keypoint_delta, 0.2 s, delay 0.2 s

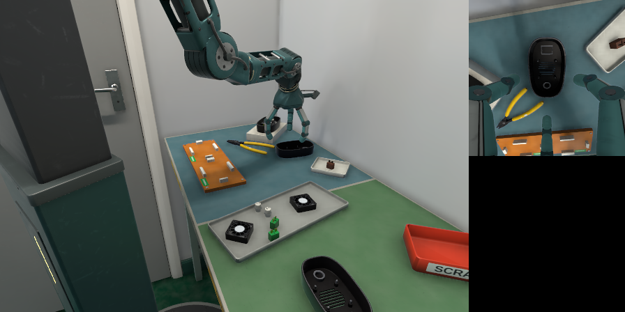R 160 334 855, 0 100 0, -31 0 -95, 100, tips 0 -59 152, 50 29 153, -50 29 153. Base. Camera 1210, -2 43 90, 100 4 0

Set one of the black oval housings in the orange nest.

R501542500501500505499501496t500501500i501500500m499500500 B500500500
